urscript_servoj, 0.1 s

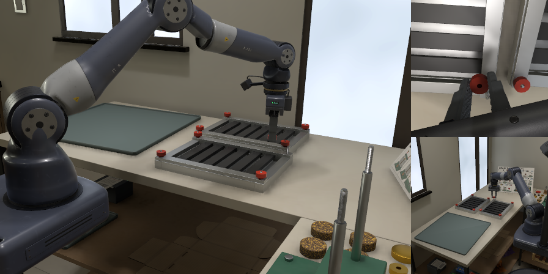R joints 33 59 46 0 75 -143, 572 -335 81, -1 0 -100, 94 34 -1, 24. Torso joints 511. Base. Camera -517 -711 445, 84 45 -31, 48 -88 1
servoj([0.5792, 1.0236, 0.8088, -0.0011, 1.3168, -2.5015])
rq_move(199)
set_torso([0.511])
set_base([0.000, 0.000, 0.0000])

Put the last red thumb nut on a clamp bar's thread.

servoj([0.6058, 1.0985, 0.6849, -0.0041, 1.3609, -2.5767])
rq_move(255)
